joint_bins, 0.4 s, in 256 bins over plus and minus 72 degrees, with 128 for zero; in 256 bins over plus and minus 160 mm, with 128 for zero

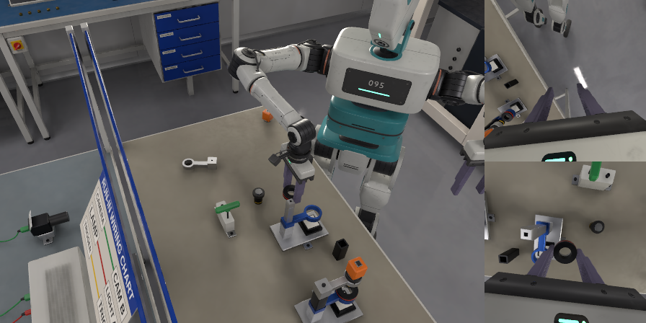R joints 110 32 -110 94 -74 81 103, 485 -153 132, -1 0 -100, -72 -70 1, 56. L joints 137 56 -115 99 -63 101 -114, 421 310 290, 0 0 -100, -44 90 0, 60. Torso joints 386. Base. Camera 1303 -6 1135, -64 -25 -73, -37 93 1

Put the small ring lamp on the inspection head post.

124 106 129 112 131 126 133 92 128 128 128 128 128 128 128 120 129 128 128 128
